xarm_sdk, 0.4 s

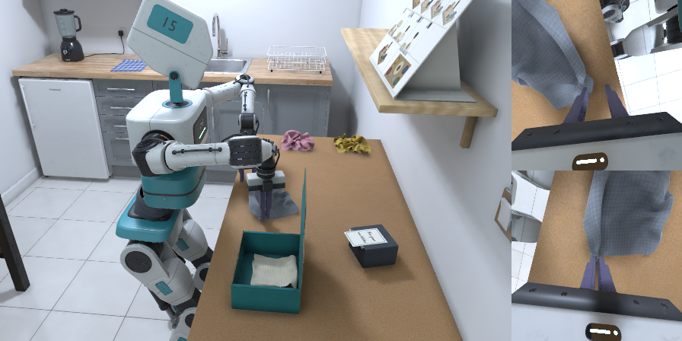R 374 -52 833, 0 1 -100, 96 28 0, 7. L 284 200 837, 0 0 -100, -98 17 0, 40. Base. Camera 458 -1298 1673, -8 88 -47, 100 10 0
right.set_servo_cartesian([374.2, -52.1, 833.5, -180.0, -0.3, 106.3])
right.set_gripper_position(47)
left.set_servo_cartesian([283.7, 199.9, 836.5, -179.8, 0.2, -100.1])
left.set_gripper_position(266)
base.move(0.0, 0.0, 0.0)

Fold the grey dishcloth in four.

right.set_servo_cartesian([371.7, -48.8, 834.6, -180.0, -0.3, 105.1])
right.set_gripper_position(28)
left.set_servo_cartesian([299.2, 201.6, 833.3, -179.9, 0.3, -97.9])
base.move(-0.1, 0.0, 0.0)
